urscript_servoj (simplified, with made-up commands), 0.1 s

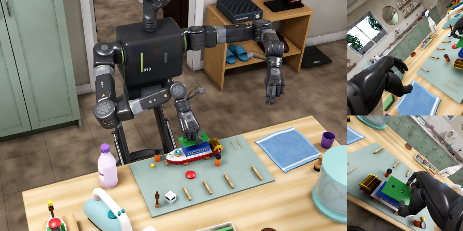R joints 77 17 -70 104 43 -95 73, 491 21 119, -1 6 -100, 100 6 -1, 33, tips 16 14 111, 16 79 111, 7 45 63, -10 43 56, -22 42 51. L joints 102 83 -85 107 97 -46 -2, 502 355 243, 31 -16 -94, -84 41 -35, 42, tips 15 -18 124, 24 -76 125, 7 -75 126, -10 -40 66, -21 -39 60. Torso joints 280. Base. Camera 1788 -595 1429, -71 29 -64, 37 93 1
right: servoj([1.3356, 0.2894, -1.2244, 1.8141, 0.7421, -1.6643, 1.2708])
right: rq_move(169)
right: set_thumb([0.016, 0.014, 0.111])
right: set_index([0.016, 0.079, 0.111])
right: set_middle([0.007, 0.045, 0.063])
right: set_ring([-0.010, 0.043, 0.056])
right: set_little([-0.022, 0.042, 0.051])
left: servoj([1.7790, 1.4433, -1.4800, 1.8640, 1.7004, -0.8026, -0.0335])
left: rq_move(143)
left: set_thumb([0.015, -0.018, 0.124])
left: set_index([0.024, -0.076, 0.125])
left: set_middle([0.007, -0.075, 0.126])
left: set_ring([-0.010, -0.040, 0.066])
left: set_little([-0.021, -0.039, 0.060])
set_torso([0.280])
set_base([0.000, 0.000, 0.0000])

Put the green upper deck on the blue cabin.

right: servoj([1.3243, 0.2487, -1.2471, 1.8024, 0.7063, -1.7033, 1.3574])
right: rq_move(209)
right: set_thumb([0.016, 0.027, 0.108])
right: set_index([0.017, 0.068, 0.107])
right: set_ring([-0.011, 0.044, 0.056])
right: set_little([-0.022, 0.041, 0.051])
left: servoj([1.7803, 1.4421, -1.4795, 1.8653, 1.6983, -0.8038, -0.0304])
left: set_thumb([0.015, -0.019, 0.125])
set_base([0.000, 0.000, 0.0001])
